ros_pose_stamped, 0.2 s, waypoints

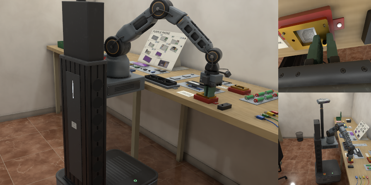R 241 -485 43, 0 0 -100, -16 -99 0, 12. Base. Camera -894 -1142 422, 67 68 -29, 72 -69 4
pose: {position: {x: 0.2406, y: -0.4847, z: 0.0428}, orientation: {x: 0.997, y: -0.081, z: 0.000, w: 0.002}}
gripper: {position: 0.0119}
base: {forward: 0.0000, left: 0.0000, turn_left: 0.000}

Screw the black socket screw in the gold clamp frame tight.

pose: {position: {x: 0.2406, y: -0.4848, z: 0.0427}, orientation: {x: 0.985, y: 0.171, z: 0.001, w: 0.002}}
